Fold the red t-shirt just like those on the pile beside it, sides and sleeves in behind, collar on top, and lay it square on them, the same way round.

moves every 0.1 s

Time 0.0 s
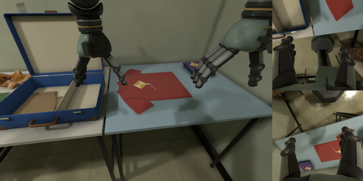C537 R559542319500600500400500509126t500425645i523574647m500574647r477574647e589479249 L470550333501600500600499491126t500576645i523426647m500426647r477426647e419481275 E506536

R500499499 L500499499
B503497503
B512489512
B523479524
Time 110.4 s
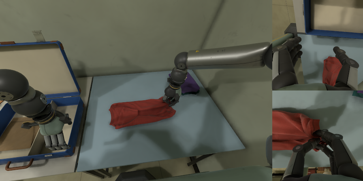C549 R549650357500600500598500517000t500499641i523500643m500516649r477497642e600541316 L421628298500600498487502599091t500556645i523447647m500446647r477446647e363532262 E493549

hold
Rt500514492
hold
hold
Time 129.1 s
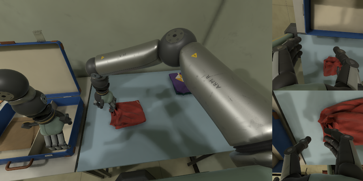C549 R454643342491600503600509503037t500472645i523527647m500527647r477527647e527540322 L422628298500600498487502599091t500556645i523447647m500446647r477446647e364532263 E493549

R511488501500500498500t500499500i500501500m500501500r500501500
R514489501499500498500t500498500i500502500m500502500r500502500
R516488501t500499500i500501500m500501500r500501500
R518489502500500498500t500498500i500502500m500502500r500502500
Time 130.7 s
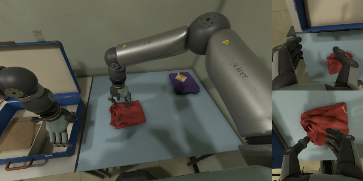C549 R477636345495600502600505504044t500468645i523530647m500530647r477530647e546533325 L426628301500600498504502600087t500553645i523448647m500448647r477448646e368530269 E493549

R529501502t500499500m500501500 L511500506501511500500t500499500i500501500m500501500r500502500
R529501502 L513500507500512500500t500494500i500503500m500503500r500504500
R530501502 L513500507500512500500t500499500r500502500
R531501503500499499500i500501500r500501500 L513501507500512499500t500497500i500504500m500504500r500503500
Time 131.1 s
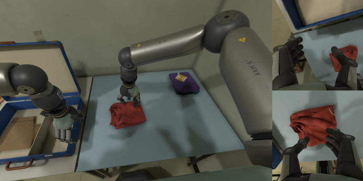C549 R489637347496600502600504505045t500468645i523530647m500531647r477530647e557532326 L431628304500600498522502597080t500549645i523452647m500451647r477452646e372528275 E493549

R531501502t500499500m500501500 L513501507500513499500t500497500i500502500r500503500
R530501501 L513501508501513500500t500501500m500501500r500502500
R531501502499499500500 L514501509501513500500t500498500i500503500m500503500r500503500
R531501503 L515502509500514500500i500502500m500502500
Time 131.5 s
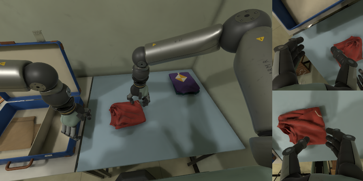C549 R502638348496600502600504507046t500467645i523531647m500531647r477531647e568532325 L437629308500600499541501591077t500548645i523454647m500453647r477454646e376528280 E493549

R530501502t500499500i500501500m500501500r500501500e520497496 L515502509500515500500t500489500i500506500m500506500r500507500e516496516
R529501502500499499500 L515502509501514500500t500499500i500502500m500502500r500503500
R529501502t500498500i500502500r500502500 L515502510501514500500t500497500i500503500m500504500r500503500
R528501502 L515503510501515500500t500496500i500503500m500503500r500503500
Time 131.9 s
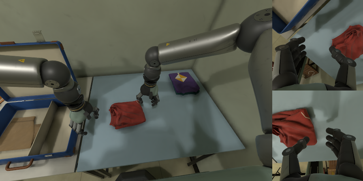C549 R515639350497600501600503508048t500467645i523532647m500532647r477532647e578531323 L443631313500600499560501580069t500544645i523457647m500457647r477459646e383527287 E493549

R526501501500499499500 L515503510501515500500t500489499i500506500m500506500r500506500
R524501501m500501500 L515503510500515500500t500498500i500502500m500502500r500503500
R523501502 L515503511500516500500t500499500i500501500m500501500
R522501502499499499500 L516503511500515500500t500495500i500504500m500504500r500504500
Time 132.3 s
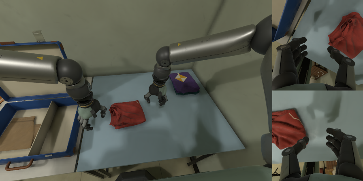C549 R526640351498600501600502509049t500466645i523533647m500533647r477533647e586531320 L450632318499600500578501563060t500538645i523461647m500461647r477463646e390527293 E493549

R520500501 L517503512500514500500t500499500i500502500m500501500r500501500
R518500501t500499500i500501500m500501500r500501500 L518504514500514501500t500498500i500505500m500505500r500503500
R516500500500499499500t500498500m500502500r500502500 L520505515500515502500t500497500i500502500m500502500e530499517
R513500500t500499500m500501500r500501500 L521506516500514502500t500493499i500503500m500504500r500504500e530499516
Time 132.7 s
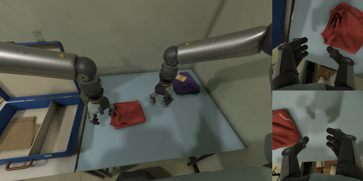C549 R534640352499600500599501510050t500465645i523533647m500533647r477533647e591531318 L458635324498600499590502544054t500536645i523465647m500464647r477465647e400527300 E493549

R510500500500499500500t500498500i500502500m500502500r500502500 L520506517501514502500t500498500i500503500r500502500
R507500500m500501500 L521507517500514502500t500498500i500502500
R505499500500499499500 L521507517500514502500t500493499i500505499m500505499r500504499
R503499500 L521508517500514501500t500498500i500503500m500503500r500503500
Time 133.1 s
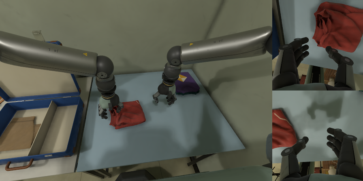C549 R538640352500600500599500512053t500464645i523535647m500535647r477535647e592530317 L467638332494600500597506524047t500532645i523467647m500467647r477467646e413528306 E493549

R501499499 L519508517500514501500i500501500m500501500r500501500
L518508516500514502500t500495499i500503500m500503500r500503500
L518508515500514502500t500499500r500502500
L517509514501514502500t500498500i500502500m500502500r500501500
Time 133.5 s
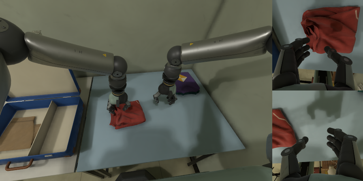C549 R538640352500600500599500512053t500464645i523535647m500535647r477535647e593530317 L476642340492600501600508502040t500528644i523471647m500471647r477471646e426530310 E493549

L514509512501513501500t500492498i500505499m500505499r500505499
L512509510500513501500t500498501i500503500m500503500r500502500
L509509508500513502500i500504500m500504500r500504500
L506509505500513502500t500500501i500501500m500501500r500500501
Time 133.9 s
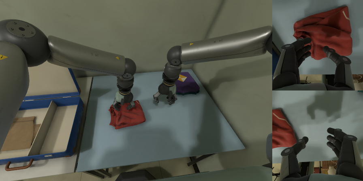C549 R538640352500600500599500512053t500464645i523535647m500535647r477535647e592530317 L481646345489599502598511482033t500525644i523474646m500474646r477473646e435533311 E493549

L504508503500512501500t500492498i500504499m500504499r500504499
L502508501500510501500t500499500i500502500m500502500r500502500
L500508500t500499500i500501500m500501500r500501500
L499508499t500494499i500503500m500503500r500503500
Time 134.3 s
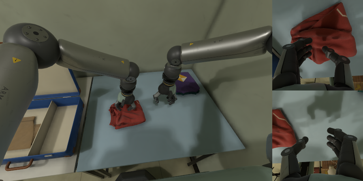C549 R538640352500600500599500512053t500464645i523535647m500535647r477535647e592530317 L483650346488599504594513468028t500522644i523477646m500477646r477476646e439535312 E493549

L499509499t500502501i500501501m500501501r500501501
L499509499r500502501
L499509499t500504501
L499509498
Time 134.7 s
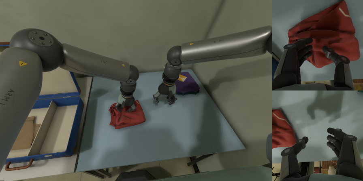C549 R538640352500600500599500512053t500464645i523535647m500535647r477535647e592530317 L483654346488599504594512468028t500523645i523477647m500477647r477477647e440538312 E493549

L500509498
L500508499
L499508499
L499508499
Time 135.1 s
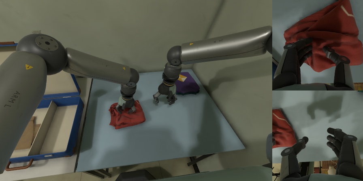C549 R538640352500600500599500512053t500464645i523535647m500535647r477535647e592530317 L483659346488599504594513468029t500524645i523477647m500477647r477478647e441541313 E493549

L499507499
L499506499
L499504499
Li500500499
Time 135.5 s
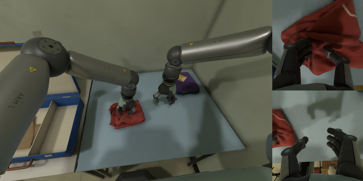C549 R538640352500600500599500512053t500464645i523535647m500535647r477535647e592530317 L483661347488599504594512468028t500523645i523477647m500477647r477478647e441543313 E493549

Lr500500499
Lm500500499
Lt500502501
hold
R498499499
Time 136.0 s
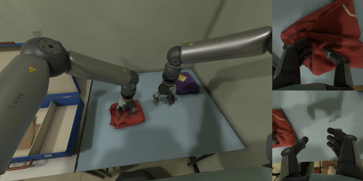C549 R538640353500600500599500512053t500464645i523535647m500535647r477535647e592530317 L483661347489599504594512468028t500523645i523477646m500477646r477478646e441543313 E493549

R497499499 Lt500503501
hold
Li500500501
hold
Lm500500501
Lt500503501i500501500
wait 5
Lt500504502
hold
Lt500504501m500500499
hold
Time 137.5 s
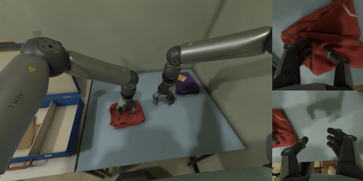C549 R538640352500600500599500512053t500464645i523535647m500535647r477535647e592530318 L483661347489599504594512468029t500524645i523478647m500478646r477478646e441543313 E493549

hold
hold
hold
Lm500500501
hold
hold
Li500500499
hold
hold
hold
hold
Li500499501
Lt500503502m500499500
hold
hold
Lt500504501
hold
hold
Li500501500
hold
Lm500501500
hold
hold
hold
hold
Lm500499500
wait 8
L498502499t500507500i500496500m500497500r500497500
L497501499500501501500i500497500m500498500r500498500
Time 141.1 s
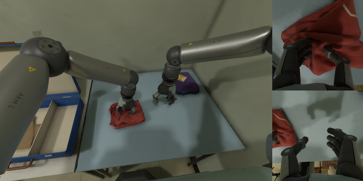C549 R538640352500600500599500512053t500464645i523535647m500535647r477535647e592530318 L483661347488599504594512468031t500525645i523477647m500477647r477477646e441543313 E493549

L497501499t500510500i500493500m500495500r500495500
L497501499500500500500t500508501i500496500m500497500r500498501
L497501499500500499500t500511501i500493500m500495500r500495501
L497501499500500498500m500497500
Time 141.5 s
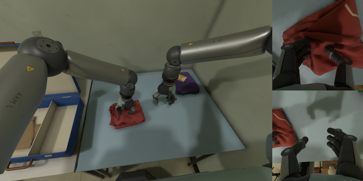C549 R538640352500600500599500512053t500464645i523535647m500535647r477535647e592530317 L482661347489599504594511468040t500530644i523472646m500473647r477473647e440542313 E493549

L497501499t500512501i500491500m500495500r500493500
L497501500500500499500t500510501i500493500m500498500r500496500
L497501500499500499500t500512500i500491500m500495500r500495500
L497501499
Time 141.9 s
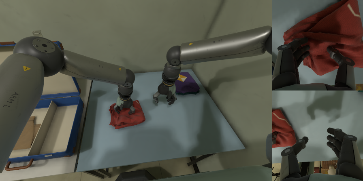C549 R538640352500600500599500512053t500464645i523535647m500535647r477535647e592530317 L480661347491600503594509468051t500537645i523464646m500469647r477468647e438542313 E493549

L497501499t500511500i500493500m500495500r500495500
L498501499500500499500t500510500i500494500m500496500
L498501499t500510500m500495500r500495500
L498501499t500509500i500497500m500495500r500495500
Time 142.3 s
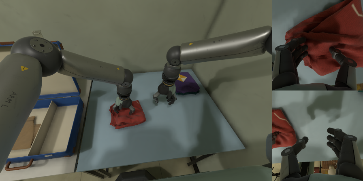C549 R538640352500600500599500512053t500464645i523535647m500535647r477535647e592530317 L480661348492600503594508468062t500543644i523459646m500464647r477464647e436542313 E493549

L497501499i500497501
L497501499499500499500t500508500i500496501m500495500r500495500
L497501499i500496501
Lt500507501i500496500m500495500r500496500
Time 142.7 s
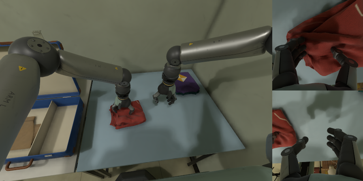C549 R538640352500600500599500512053t500464645i523535647m500535647r477535647e592530317 L479661348493600502594507468071t500548644i523456647m500459647r477459647e435542313 E493549

L498500499i500496500r500497500
L497500499500501499500t500507500i500495499m500496500r500496500
L497501499t500506500i500495500m500497500
L497501499500500500500t500507500i500494500m500496500r500496500
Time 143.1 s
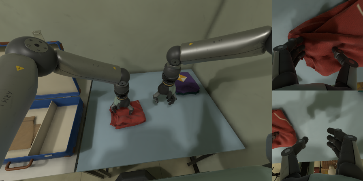C549 R538640352500600500599500512053t500464645i523535647m500535647r477535647e592530317 L478661348495600502594506467078t500551645i523452647m500456647r477455647e433542313 E493549

Li500495500m500496500r500496500
L498500499500500500500m500496500
L497501499t500505500i500497499m500496500r500497500
L497501499i500497500r500497500
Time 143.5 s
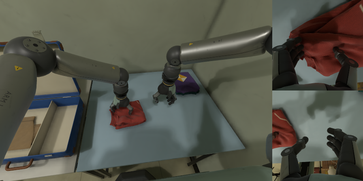C549 R538640352500600500599500512053t500464645i523535647m500535647r477535647e592530317 L477661349495600502594505468085t500555645i523448646m500452647r477452647e432542313 E493549

L497501499500500500500t500505500i500496500m500496500r500496500
Li500497500r500498500
L497501499500500500500t500505500i500496500m500495500r500496500
L497500499t500503500i500498500m500497500r500498500
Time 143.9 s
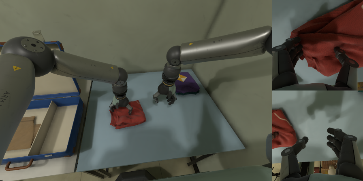C549 R538640352500600500599500512053t500464645i523535647m500535647r477535647e592530317 L476661349496600502594505468092t500558645i523444647m500448647r477448647e431542313 E493549

L497500499500500500500t500506499i500495499m500495500r500495500
L497501500t500503500i500498500m500498500r500497500
L497501500t500506499i500497500m500495500r500495500
L497500499500500500500t500503500i500500501m500498500r500498500
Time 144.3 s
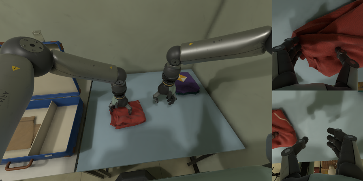C549 R538640352500600500599500512053t500464645i523535647m500535647r477535647e592530317 L475661349496600502595504468099t500561645i523442646m500445647r477444647e430542313 E493549

L497500499t500505499i500497500m500495500r500496500e495506500
L497501500t500503500i500499500m500497500r500498500e495508500
L497501500t500506500i500495500m500494500r500495500e497505500
L497500499t500503500i500497500m500497500r500498500
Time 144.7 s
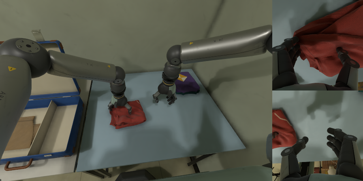C549 R538639352500600500599500512053t500464645i523535647m500535647r477535647e592530317 L474660350497600502595504468108t500565645i523439647m500440647r477440647e428543312 E493549

L497500499500500500500t500505500i500494500m500495500r500495500
L497501499t500502500i500499500m500498500r500498500
L497501499t500505500i500497500m500495500r500495500
L497500499t500502500i500499500m500498500r500498500
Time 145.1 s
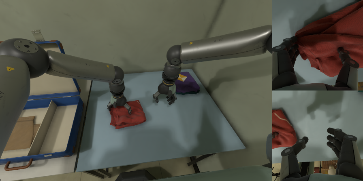C549 R538639352500600500599500512053t500464645i523535647m500535647r477535647e592530317 L473660350497600502595503468116t500569645i523436647m500436647r477436647e427543312 E493549

L497500499t500503500i500497500m500497500r500497500
L498499499499500500500
L498494499
L498489499
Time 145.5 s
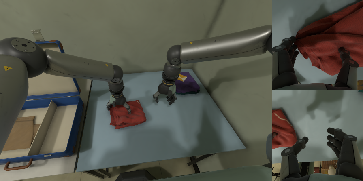C549 R538639352500600500599500512053t500464645i523535647m500535647r477535647e592530317 L472659350497600500595503468120t500571644i523433647m500434647r477434647e426542312 E493549

L498486499t500499500
L498484499t500497501
L497485498
L496486498
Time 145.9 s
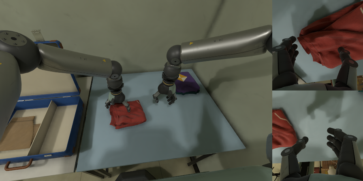C549 R538639352500600500599500512053t500464645i523535647m500535647r477535647e592530317 L471653350497600501595503468118t500569645i523433647m500434647r477434647e425538311 E493549

L495485499
L495486499t500499500
L496491499
hold
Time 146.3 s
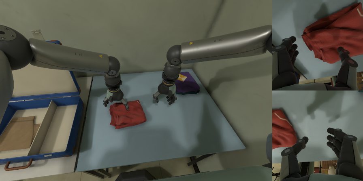C549 R538639352500600500599500512053t500464645i523535647m500535647r477535647e592530317 L470648350497600501595503468117t500568645i523433647m500434647r477434647e423535310 E493549

hold
hold
L504499497501499500500t500498500i500503500m500502500r500502500
L507499495501497501500t500496501i500502500r500501500
L509500493500496501500t500499500i500501500m500500499
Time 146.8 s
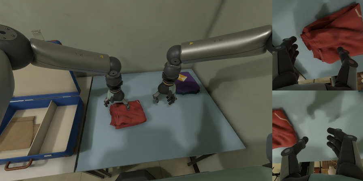C549 R538639352500600500599500512053t500464645i523535647m500535647r477535647e592530317 L471648349496600501595504470114t500567645i523435647m500435647r477435647e424535310 E493549

L509500493500496501500t500497500i500503500m500502500r500502500
L509499493500496501500t500497500i500504500m500504500r500504500
L510499493500495501500i500504500m500505500
L510499493500495501500t500497500i500504500m500505500r500503500
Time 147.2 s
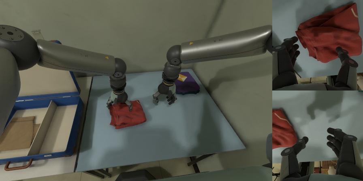C549 R538639352500600500599500512053t500464645i523535647m500535647r477535647e592530317 L476648346495600501597505476107t500563646i523439647m500439647r477439647e427535311 E493549

L510499493500495502500t500496500i500504500m500504500r500505500
L510500493500495502500t500493499i500504500m500505500r500503499
L511500493500495501500t500491499i500505500m500505500r500504499
L511499493500494501500t500491500i500504500m500505500r500504500
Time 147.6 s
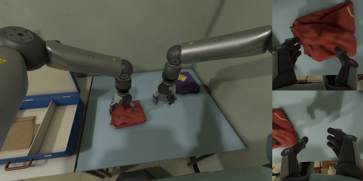C549 R538639352500600500599500512053t500464645i523535647m500535647r477535647e592530317 L480648344492600500598507484095t500557645i523443647m500444647r477443647e431536312 E493549

L510499493501494502500t500493500i500506500m500506500r500506500
L509500493501494502500t500494500
L509500493500494501500t500494500i500506500m500506500r500506500
L509499494500494501500t500494500i500507500m500505500r500507500
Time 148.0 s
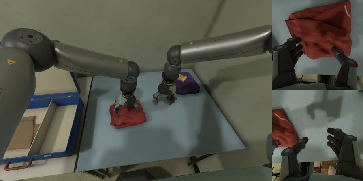C549 R538639352500600500599500512053t500464645i523535647m500535647r477535647e592530317 L485648341490599500599510493082t500550645i523449647m500450647r477449647e436538312 E493549

L509499494500494502500t500494500m500506500r500506500
L508500494500493502500t500494500i500507500m500505500r500508500
L508500494500493502500t500494500i500506500m500506500
L507500495500494501500t500494500i500508500m500508500r500508500
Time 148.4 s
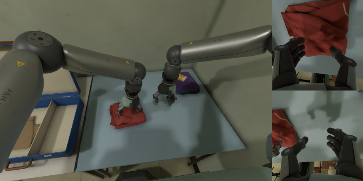C549 R538639352500600500599500512053t500464645i523535647m500535647r477535647e592530317 L489649339487599498599513503070t500544645i523457647m500456647r477457647e441539312 E493549

L506500496501494501500t500493500m500506500
L505500496501494502500t500492500i500507500m500507500r500508500
L505500496500494502500t500495500i500506500m500506500
L504500496500494502500t500495500i500508500m500508500r500508500
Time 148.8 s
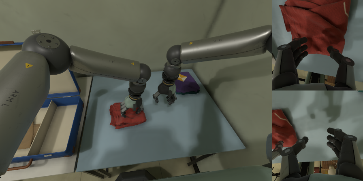C549 R538639352500600500599500512053t500464645i523535647m500535647r477535647e592530317 L492649337485599497598515513055t500537645i523464647m500464647r477465647e445540313 E493549

L503500497500493501500t500494500
L501500498500493501500t500491500i500505500m500507500r500508500
L500500498500494502500t500493500i500505500m500506500r500505500
L500500498500495502500t500494500i500505500m500505500r500505500
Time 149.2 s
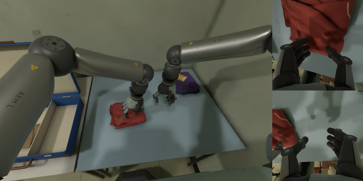C549 R538639352500600500599500512053t500464645i523535647m500535647r477535647e592530317 L493649337483598495596518522040t500530646i523471647m500472647r477472647e447542313 E493549

L500501499500497501500t500494499i500505500m500505500r500505500
L500503499i500505500m500505500r500505500
L499506499t500496499i500502500m500501500r500501500
L499508499t500491498i500504499m500504499r500503499
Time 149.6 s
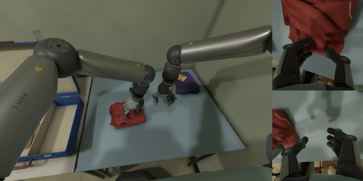C549 R537639352500600500599500512053t500464645i523535647m500535647r477535647e592530317 L493651337482598495595519525030t500525645i523476647m500477647r477477647e448543313 E493549

L499509499t500499500i500501500m500501500r500501500
L500510499t500496499i500503499m500503499r500503499
L500511498t500502501i500501500m500501500r500501500
L499511498501499500500
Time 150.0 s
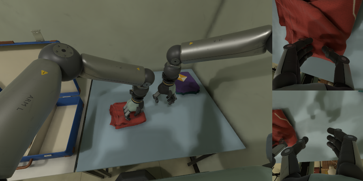C549 R537639352500600500599500512053t500464645i523535647m500535647r477535647e592530317 L493656336482598495595519525024t500521644i523479646m500479646r477479646e449547313 E493549

L498510499
L499509499
L500508499
L500505499t500502500
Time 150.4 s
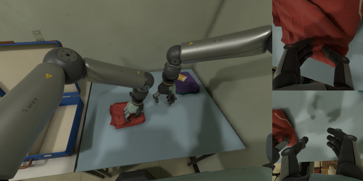C549 R538639352500600500599500512053t500464645i523535647m500535647r477535647e592530317 L493660337482598495595519526025t500521644i523479646m500479646r477479646e450550313 E493549

L499502499
hold
Lt500504501
Lt500504502
Lt500506502i500499501m500498501r500498501
L498501499500500499500t500509502i500497501m500496501r500496501
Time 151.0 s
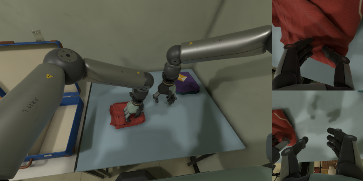C549 R537639352500600500599500512053t500464645i523535647m500535647r477535647e592530317 L493660337482598495595518526025t500521644i523478646m500479646r477479646e450550313 E493549

L497501498t500508502i500499500m500498500r500499500
L496501498500500498500t500512502i500496500m500496500r500496500
L497502498501500498500t500509502i500500499m500499500r500499500
L497502498501500498500t500512502i500497500m500495500r500496500
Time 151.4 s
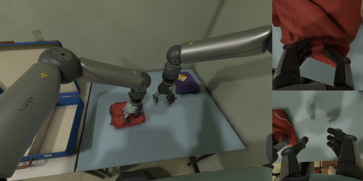C549 R538639352500600500599500512053t500464645i523535647m500535647r477535647e592530317 L492660337485599496595516526031t500525644i523476647m500476647r477476647e446549313 E493549

L497501498t500510502i500499500m500497500r500499500
L497502498500500499500t500514501i500496500m500493500r500495500
L497502498500500499500t500511501i500499500m500496500r500499500
L497502498500500499500t500514501i500496500m500493500r500496500
